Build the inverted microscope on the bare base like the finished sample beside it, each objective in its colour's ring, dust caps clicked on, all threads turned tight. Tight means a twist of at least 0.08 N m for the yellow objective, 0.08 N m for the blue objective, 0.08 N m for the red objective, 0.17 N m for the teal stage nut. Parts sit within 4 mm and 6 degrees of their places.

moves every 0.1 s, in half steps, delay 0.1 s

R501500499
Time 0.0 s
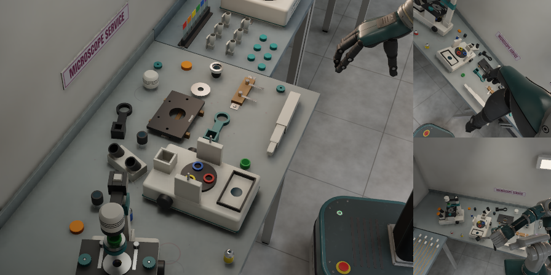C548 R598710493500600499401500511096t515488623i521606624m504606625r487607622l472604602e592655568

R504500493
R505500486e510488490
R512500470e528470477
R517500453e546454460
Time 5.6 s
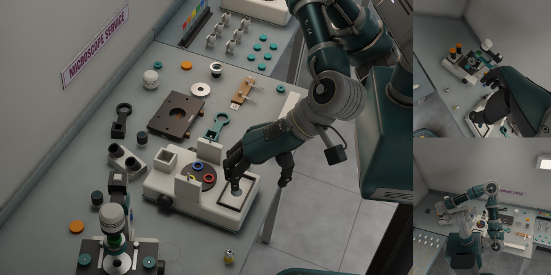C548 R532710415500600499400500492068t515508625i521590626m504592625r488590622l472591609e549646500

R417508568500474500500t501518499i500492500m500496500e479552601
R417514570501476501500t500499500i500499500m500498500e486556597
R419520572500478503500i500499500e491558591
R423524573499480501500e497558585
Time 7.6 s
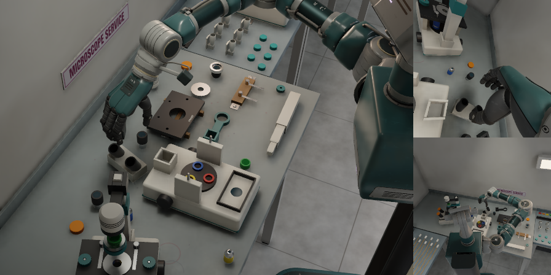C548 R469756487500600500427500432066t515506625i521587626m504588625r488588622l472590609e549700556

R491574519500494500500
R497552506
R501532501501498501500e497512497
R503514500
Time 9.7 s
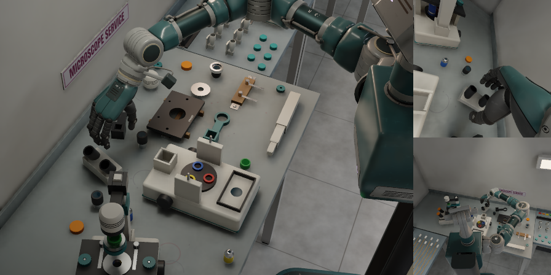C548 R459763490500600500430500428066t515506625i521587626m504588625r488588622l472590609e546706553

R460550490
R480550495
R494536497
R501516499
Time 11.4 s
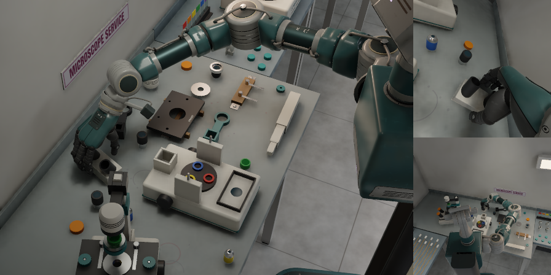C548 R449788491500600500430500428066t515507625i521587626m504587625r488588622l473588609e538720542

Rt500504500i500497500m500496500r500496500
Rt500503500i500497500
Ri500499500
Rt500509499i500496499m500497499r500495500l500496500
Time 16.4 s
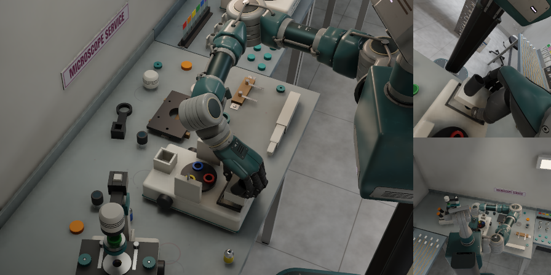C548 R534771462500600500592500460044t515516624i520575625m504576625r487576621l472573609e538718543

R490498505
R492498503500502500500
R496496502
hold
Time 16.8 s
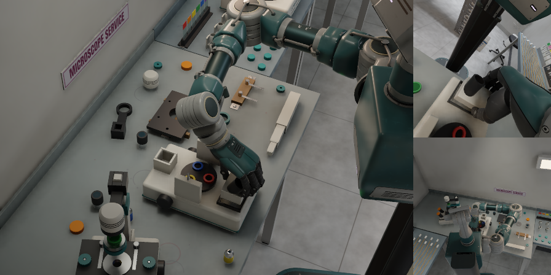C548 R532771463500600501591501459044t515516624i520575625m504576625r487576621l472573609e538718543

hold
hold
R501502499501498501500
R503508500
R504510498t501526494i500485497m500491497
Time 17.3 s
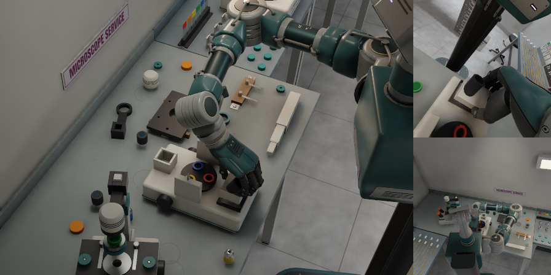C548 R532771463499600501591501459044t515516624i520575625m504576625r487576621l472573609e538718543

R503508497
R501506499
R501504499
R501504499
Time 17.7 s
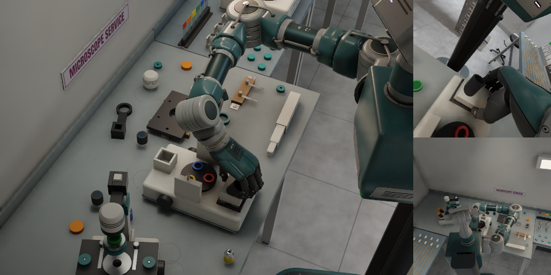C548 R532773463499600501591501459044t515516624i521575625m504576625r487576621l472573609e538719543

R503504497
R503506497
R503506497
R500508497
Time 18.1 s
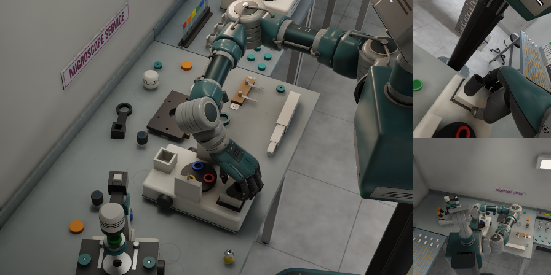C548 R532775463499600501591501459044t515516624i521575625m504576625r487576621l472573609e539720543

R501508499
R501504499
R501500499
R501498499
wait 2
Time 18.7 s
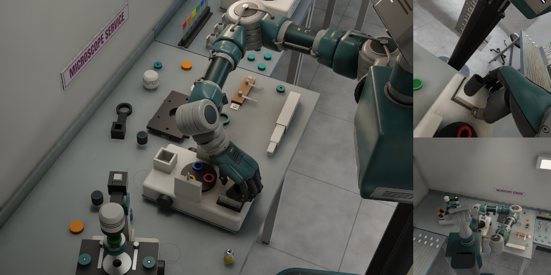C548 R532776463499600501591501459044t515516624i521575625m504576625r487576621l472573609e539721543

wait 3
R501500499t501513498i500492499m500495499r500498500
Rt501500500i500499500m500499500r500499500
Rt500499500i500501500m500501500r500501500l500501500
Rt500499500i500502500m500502500r500502500l500502500
Rt500499500i500502500m500502500r500503500l500503500
Rt500498500i500503500m500503500r500503500l500504500
Rt500497500i500503500m500503500r500504500l500504500
Rl500506500
Rt500499500l500506500
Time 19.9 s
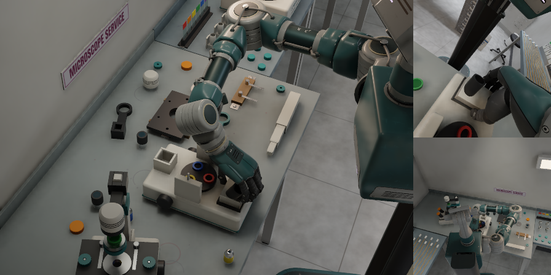C548 R532776463499600501591501459053t515512624i521580625m504580625r487580622l472577609e539721543

Rt500501500l500505500
R503494497t500497500i500504500m500504500r500504500l501504500
R503486497t500497500
R507472496t500498500l500503500
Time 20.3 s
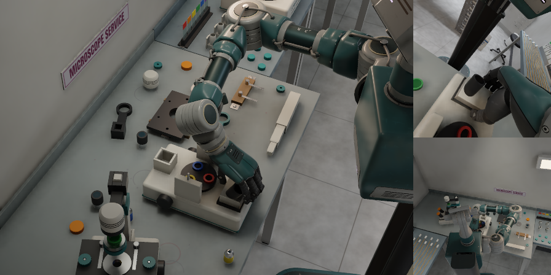C548 R532776463499600501591501459056t515511624i521582625m504582625r487583622l472584609e539721543

R513456493
R524446489
R529446486
R529454486
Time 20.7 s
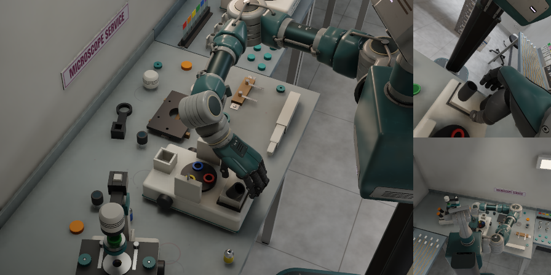C548 R534768462499600501591501459061t515509624i521585625m504585625r487585622l472587609e538718543

R524470489
R515482492
hold
hold
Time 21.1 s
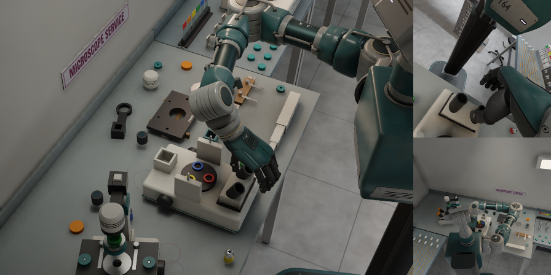C548 R539761460499600501591501459061t515509624i521585625m504585625r487585621l472587609e538715543

hold
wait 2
R500502497
hold
hold
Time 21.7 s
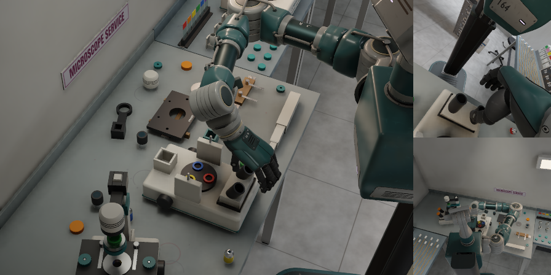C548 R539761460500600501591501459061t515509624i521585625m504585625r487585622l472587609e538715543

hold
Rt500499500i500501500m500499500
Rt500495501i499507501m500489498r500493499l500499500
Rt500488500i497514500m501468479r501473489l503482500
Rt500483499i495516499m502463461r502457465l506459486
Rt501485498i496513498m502476457r502466451l506455462
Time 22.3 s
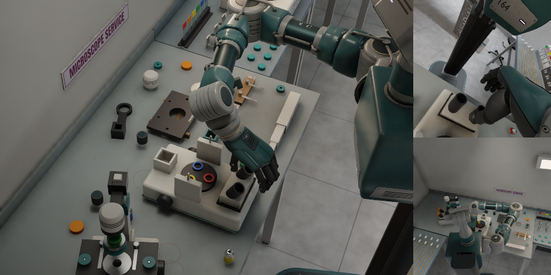C548 R539761460500600501591501459063t515503625i519593626m504568619r488573618l473581610e538715543

Rt500491498m501491473r502486461l503475455
Rr501498481l500494469
Rm501500496l500500489
Rr500500498l501500498
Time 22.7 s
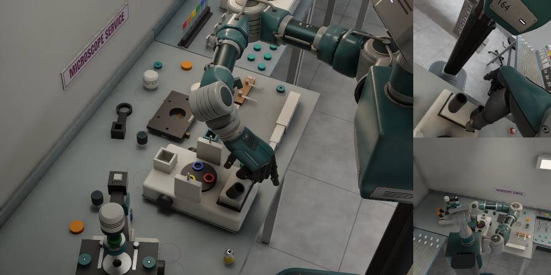C548 R539761460500600501591501459070t515488623i516604624m506543576r490540568l478538564e538715543

R503496497t500509501i499496501m500500499l501501497
R501488496501502501500t500515502i499490501e499488499
R501474493504506504500t500516501i499488500e497474500
R501456484507514507500t500513500i500491499
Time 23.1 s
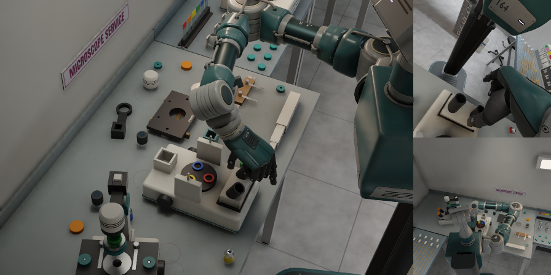C548 R538760460499600502591502458055t515499624i515595626m506544574r490540566l479539560e538714543

R499444475510524510500t500511500i500491500
R495440459512534511500t500513500i500488500
R491448445512544511500t500512500i500488500
R488462431512550511500t500509500i500489500e479448455
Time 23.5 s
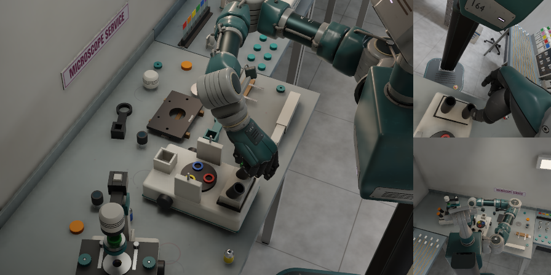C548 R537749454494599510581511443032t515515625i515581625m506543574r490540566l479539560e535706540

R484482421509554508500t501502500i501496500r500500499e479454453
R476502412506556505500t500497500i500499500r500500499e477468448
R469518408502558504500t500501500i500497500r499500500e477482443
R463532405497556506500t501509498i501490498m500500499r500500499l500500499e477496443
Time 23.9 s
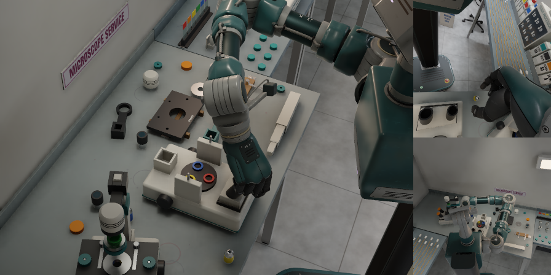C548 R533746438495598518553518417026t515518625i515575625m506543574r490540566l479539559e531696530

R462544406495554506500t500501500i500499500m500501500r500500501l500500501e480500445
R461554411492550503500t500503500i500497500m500501500r501500500l500500501e481510447
R461560416489546503500t499498501i499503501m500500501r500500501
R459566421487542505500
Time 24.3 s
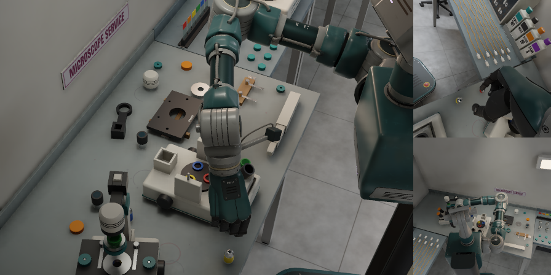C548 R525755420499599516520516403019t515523624i516570625m506544574r490540566l479539560e526696518

R461572425486540503500
R464576430483536503500
R469578443483532503500
R479574461487524502500e494546478
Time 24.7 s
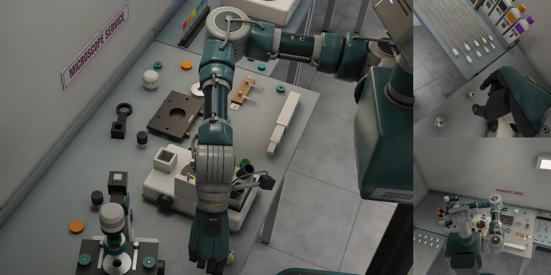C548 R517769405500600506493506400021t515522625i515572626m506544574r490540566l479539560e523702508

R488564478489516500500
R495546490
R498528496
hold
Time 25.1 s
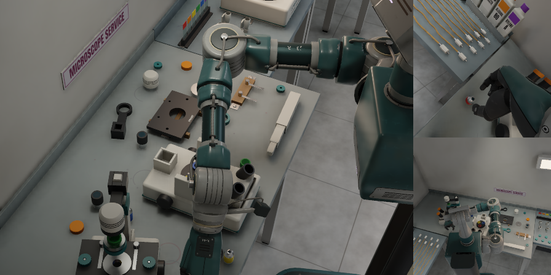C548 R514780401500600500484500401021t515522625i515572626m506543574r490540566l479539560e523711504

hold
R503500500
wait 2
R501510499
R503522497
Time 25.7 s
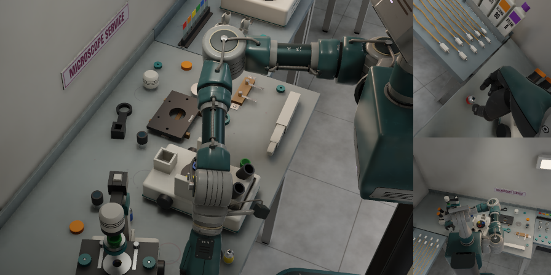C548 R514781401500600500484500401021t515522625i515572626m506544574r490540566l479539560e523712504

R504536498e500516489
R504544498t500504500i500496500
R503538500t500504499i500496499l500500499
R501526499t501510498i501491498m500500498r500500498l500500498
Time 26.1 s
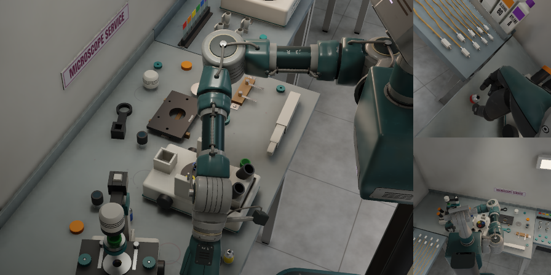C548 R514788401500600500484500401020t515523625i515571626m506543574r490540566l479539560e523715503

R501512499t500502500i500498500m500501500r500500499l501500500
Rt500506499i500494499m500500499r500500499l501500499
Rt500511497i501489497m500500497r500500497l501500497
Rt501511497i502488497l501500497
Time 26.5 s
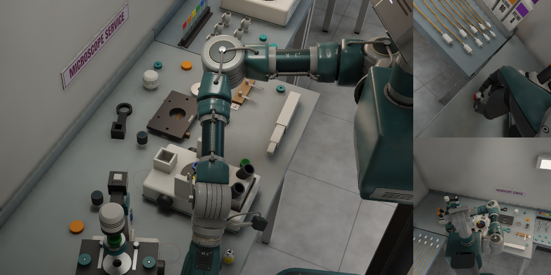C548 R514791401500600500484500401010t515529624i516565625m506544573r490540565l479539559e523717502

Rt501513496i502487496m500500497r500500497l501500497
Rm500500497r500500497l500500498
Rt501514496i501487496m500500497l500500498
Rm500500497r500500497l500500498
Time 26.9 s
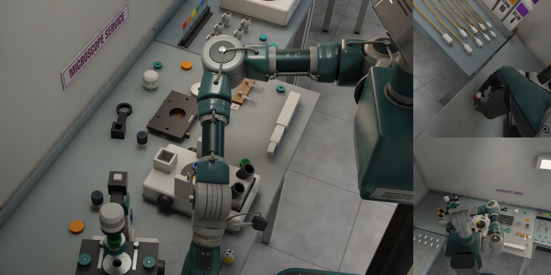C548 R514791401500600500484500401007t515532623i516563624m506544569r490540561l479539555e523717502

Rm500500497l500501498
hold
Ri503486496m500500497r500501498l500501498
hold
